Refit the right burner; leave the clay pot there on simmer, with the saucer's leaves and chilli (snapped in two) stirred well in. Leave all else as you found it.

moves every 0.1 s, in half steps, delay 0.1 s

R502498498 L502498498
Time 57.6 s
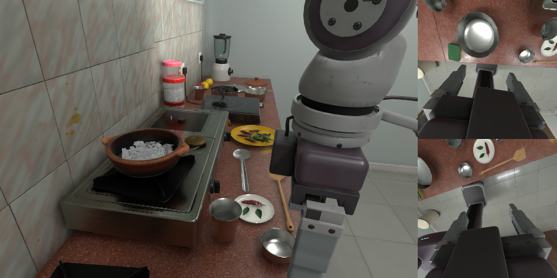C527 R577533375500600500530500596094e625442338 L527559301500600500530500596094e569455270

B502496501
B506487505
B512474511
B518462515
B523454518
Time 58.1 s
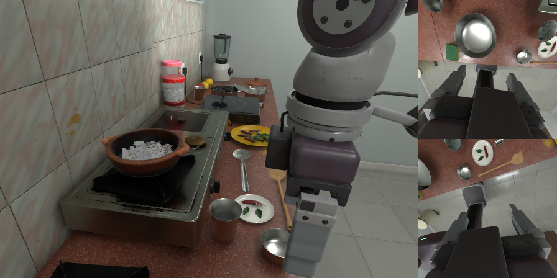C527 R574533381500600501527499596094e624442344 L526558305500600501527499596094e569455275

B526448521
B527446522
L499500496 B526448521
B523453519
B519461515
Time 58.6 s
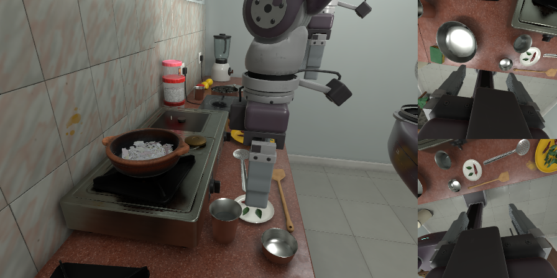C527 R562534407500600500521500598094e614442373 L520559328500600500521500598094e564455300

B514473511
B507486506
hold
hold
hold
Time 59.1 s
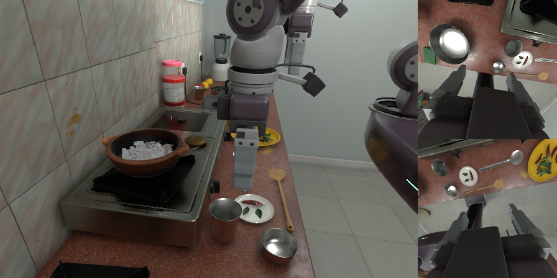C527 R555533417500600500517500598094e609442386 L516559337500600500517500598094e562455311

hold
hold
hold
hold
hold
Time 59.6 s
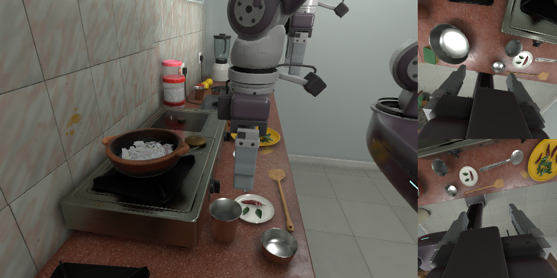C527 R555534417500600500517500598094e609442386 L516559337500600500517500598094e562455311

R501500496 L499500494502500500460
R479518507503502506500 L474516486506502503460
R451538519508504513500 L445536478512506504460
R428556526511506520500 L420552468515510506478
R415566530511508524500 L405560460517512510500
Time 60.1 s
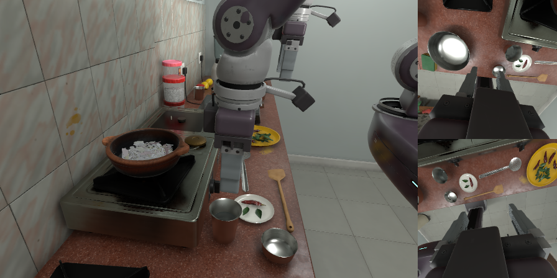C527 R549539420494600504519497598094e604443388 L508564333499600506520494598032e557458310

R411568532510510528500 L399562457518514515500
R411568532512510528500 L399560457518516519500
R415568532512510530500 L399560456515520522500
R415566532510508530500 L399560456513522522500
R412566534510508530500 L399560456513522524500
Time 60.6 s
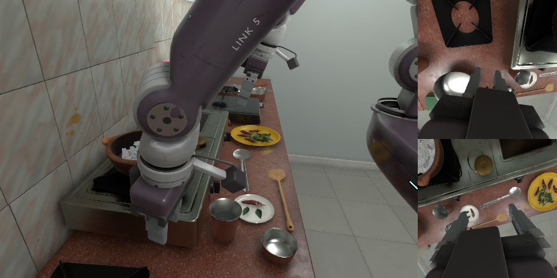C527 R525558429472595514529494596094e585450398 L481581322488597522537484592032e538473303

R410566534510510530500 L399562457511522526500
R411566532508510531500 L401566458508526529500
R413566532508510531500 L407570461508528531500
R417564531508508531500 L424582469505530533500
R421560529506508529500 L445590478503532533500
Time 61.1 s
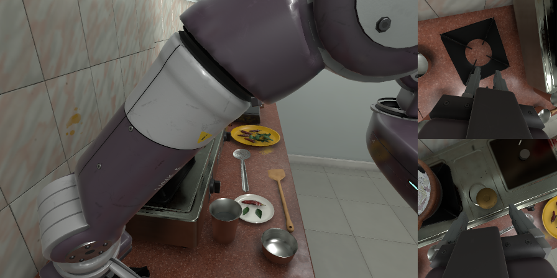C527 R501577438451584524538496592094e564466407 L455600312473590534560488579032e524497292

R436548525505506525500 L469582488504528529500
R453534520503506519500 L489564494503520523500
R477516509502504512500 L498534500500510514500
R496504501 L502510500
hold
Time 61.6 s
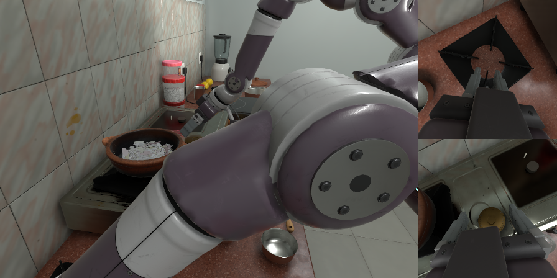C527 R488587443440575529543500590094e553482411 L449616309465584541575500566032e521520288

hold
R500498500
hold
R500496500
hold
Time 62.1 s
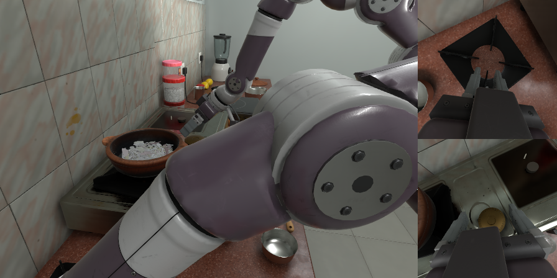C527 R488587443439574529543500590094e553482411 L449617309464584541575500566032e521520288

R502496500
hold
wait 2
R504520501 L504520499
R506542503 L508540497502502500500
R508550503 L508548497
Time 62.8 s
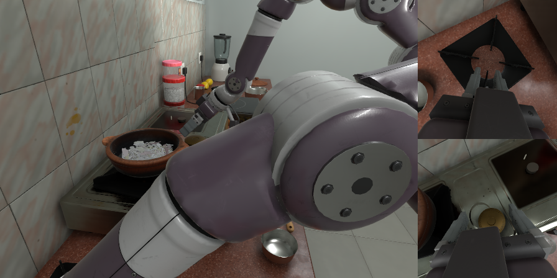C527 R488588443439574529543500590094e553483412 L449618309464584541575500566032e521522288

R506542503 L506542497
R506526501 L506526497500500502500
R504508501500500500460 L504506499500500502468
R504498499500500498460
R502498498500500498460
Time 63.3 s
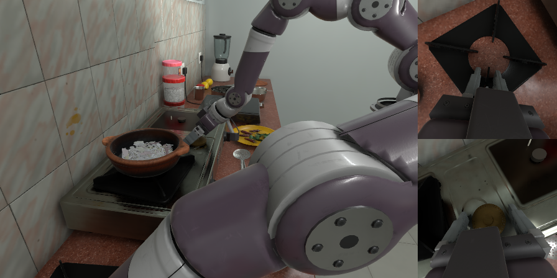C527 R489598443439574529543500590080e550491414 L450627309464583542576500565017e522530287

R502500498500502500490
R502500500500500502490
R502500498500500500490
R502500498498500500500 L502496500
L502480500
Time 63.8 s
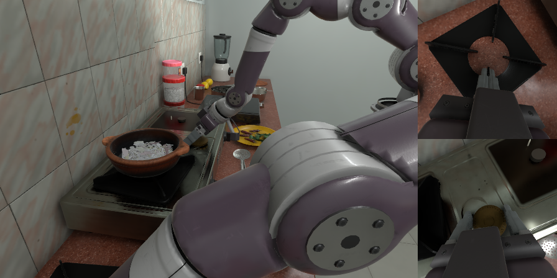C527 R489597443440574529543499590072e550490413 L450627309464583542576500565004e522530287

L502460500
L502446500
R502500500 L504446501
L502462500
hold
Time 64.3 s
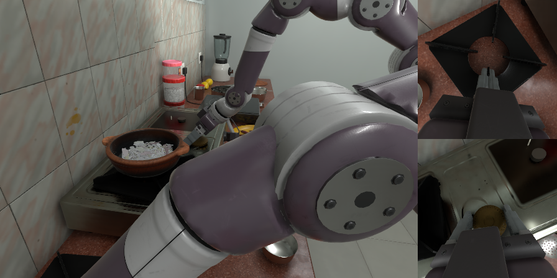C527 R489597443440575529543499590072e550490414 L451620309464584541576500565004e522521287

hold
hold
hold
hold
L502492500
hold
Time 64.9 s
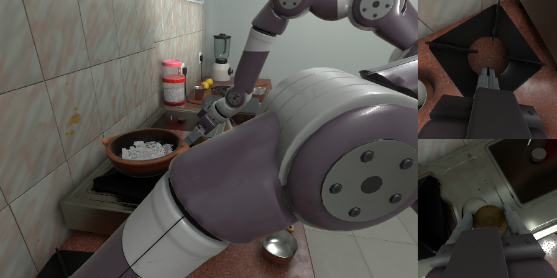C527 R489597443440575529543500590072e550490414 L451617309465584541576500565004e522520287

hold
hold
hold
Re497504504 Le508514501
Re496504501 Le516522500
Re496504501 Le520528501
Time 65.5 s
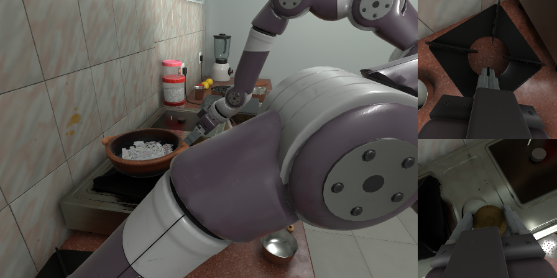C527 R489597443440575529543499590072e550490414 L450616309465584541576500565004e522520287

Re496504501 Le520530501
Re496504501 Le520532501
R502494500 L504490499e518524501
R500470498e500498500 L504460499e516490500
R495440495e518460486 L502424498e512452502
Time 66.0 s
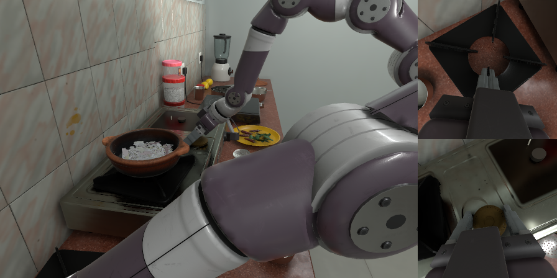C527 R489597443440575529543500590072e550490414 L451616309465584542576500565004e528527288

R486414482500496500500e526444475 L504398499
R474402468500492500500 L508388499500498500500
R456406455500488502500 L517386494500488498500
R441418445500484502500 L530396490498478498500
R431440434500482500500 L547420484499464496500
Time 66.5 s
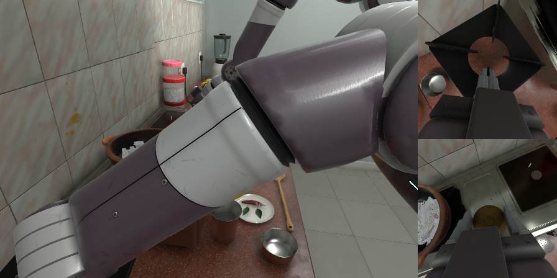C527 R484579439439575526540500592072e555476407 L451594308463584540574500567004e533507288

R425458427500482500500 L561444480499452496500
R422478424500482502500 L570460478499446496500
R424492425500482502500 L572466478500444498500
R438500437500486502500 L578466477502446502500
R456500451500490502500 L586464474503450505500
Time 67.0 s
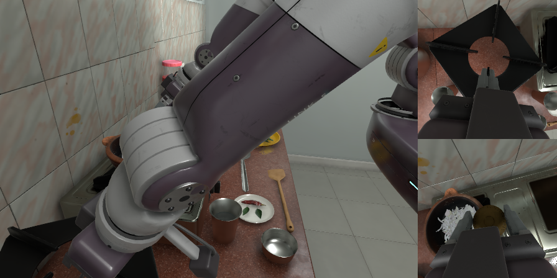C527 R462569419436575515523500597072e550478398 L467577302451585518535501594004e550484292

R478498471e490522486 L595458473503464505500
R495496489500498502500e501514496 L601458474502476502500
L603458474500486500500
L599460473498492500500
L586468474498494500500
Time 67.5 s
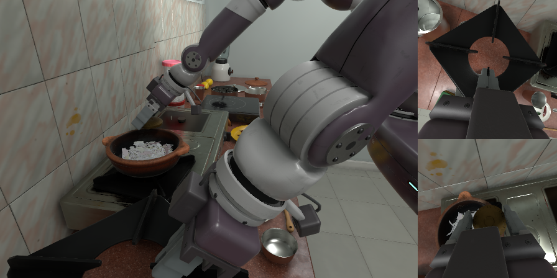C527 R456569413434574512519500598072e548482395 L492566296445583503505500600004e570466292

L574472478500494500500
Re500502500 L565474481502496500500e527450496
L565474481502496500500e527454496
L563472483502496500500e529456496
L550484487502498500500e525476497
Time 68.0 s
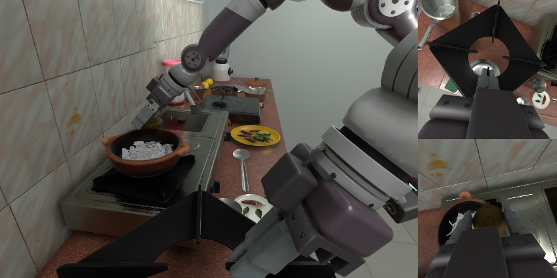C527 R455569413434574512519500598072e548482395 L511558290445584499499501600004e584453291

Le510490499
hold
hold
hold
hold
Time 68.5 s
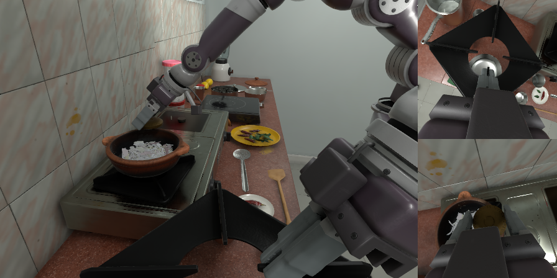C527 R456569413434574512519500598072e548482396 L517557289446584499498500600004e587450290

L506496499
R508494499 L506496499
L506496499
hold
hold
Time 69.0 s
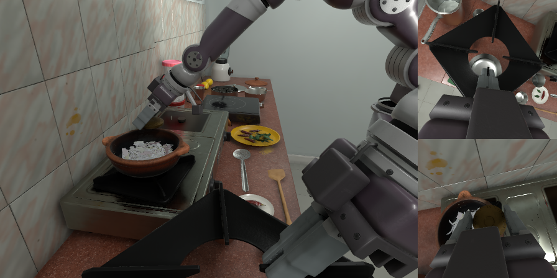C527 R456569413434574512519500598072e548481395 L517557289446584500498500600004e587450290

hold
B500497500
B500489500
B500479500
L505494509498500502500 B500467500
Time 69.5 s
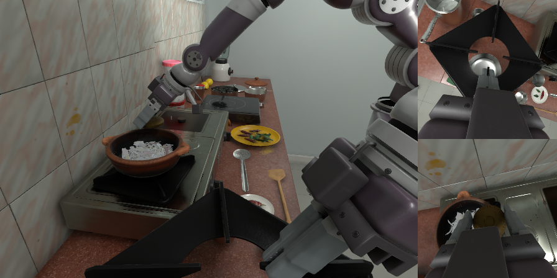C527 R457569415434574513519500598072e548481397 L518557291446584500498499600004e588450292

B499457500
B499448500
B500441499
L502496502 B500436499
R502498502 B499434500
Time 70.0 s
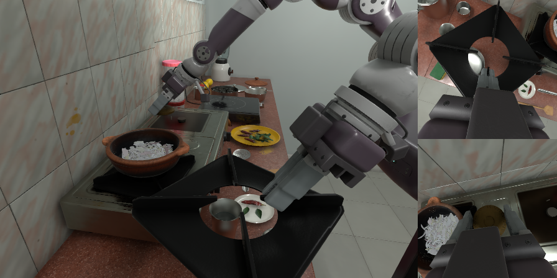C527 R462569442434574512519500598072e553481421 L523557318446584499499500600004e592450316

B499433500
B499435500
B499438500
B500443500
B500451499
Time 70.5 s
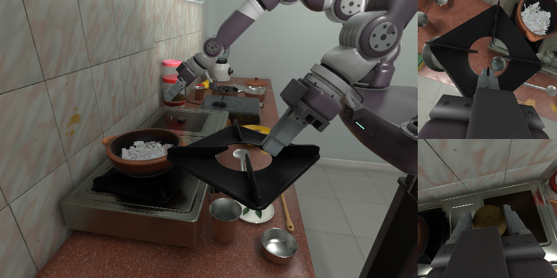C527 R468569477434574512519501598072e559481455 L529556353446584499498500600004e598450350

B500461499
B500471500
B500481500
hold
hold
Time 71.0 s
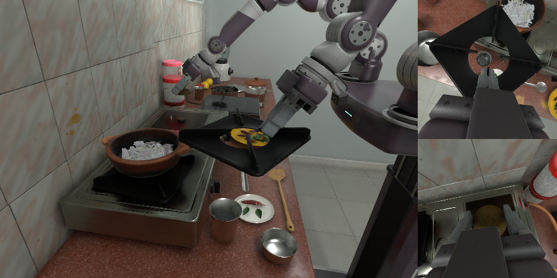C527 R471569494434574512519501598072e563481475 L532556370446584499498500600004e601450370

hold
hold
hold
hold
hold
